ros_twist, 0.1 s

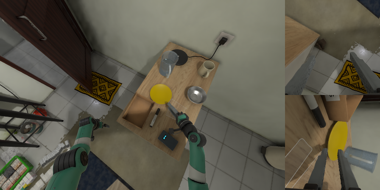R 423 -192 857, 81 26 -53, 50 16 85, 23. L 353 294 672, 0 0 -100, 0 100 0, 80. Base. Camera 256 -5 1530, 36 -3 -93, -8 -100 0

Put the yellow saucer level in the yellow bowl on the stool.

right_twist: {linear: {x: 0.062, y: 0.025, z: -0.061}, angular: {x: 0.00, y: 0.00, z: 0.00}}
right_gripper: {position: 0.023}
left_twist: {linear: {x: 0.000, y: 0.000, z: 0.000}, angular: {x: 0.00, y: 0.00, z: 0.00}}
left_gripper: {position: 0.080}
cmd_vel: {linear: {x: 0.000, y: 0.000}, angular: {z: 0.00}}
